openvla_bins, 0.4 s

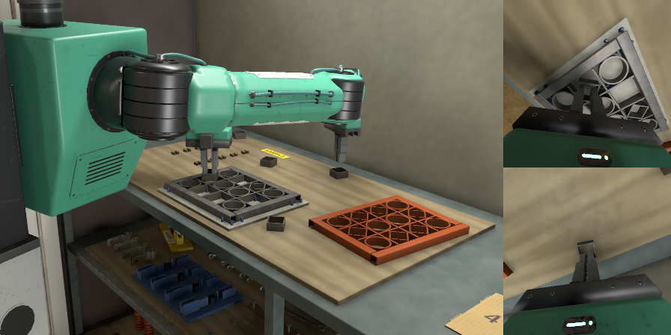R 241 -28 1596, -1 95 33, -40 -30 86, 3. L -108 12 1506, 0 94 34, 99 4 -10, 13. Base. Camera 1422, 1 -94 -33

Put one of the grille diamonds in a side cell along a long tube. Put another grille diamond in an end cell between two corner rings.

128 128 128 128 128 128 16 128 135 131 128 128 128 39 128 128 128
